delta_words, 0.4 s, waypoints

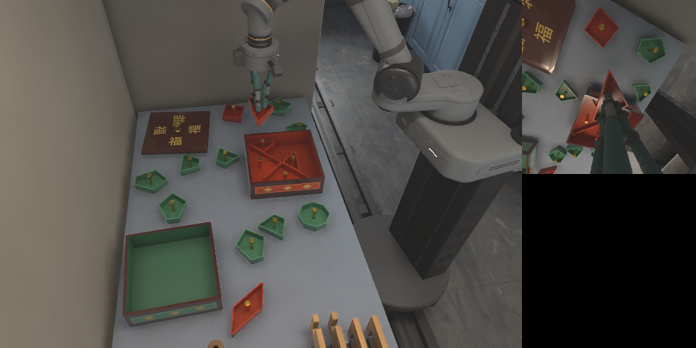R -4 711 960, 0 100 0, 29 0 96, 12. Base. Camera 856, 0 73 69, 100 0 0

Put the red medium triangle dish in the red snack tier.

R right 73 down 9 near 40 ccw 26 close 3 B500500500
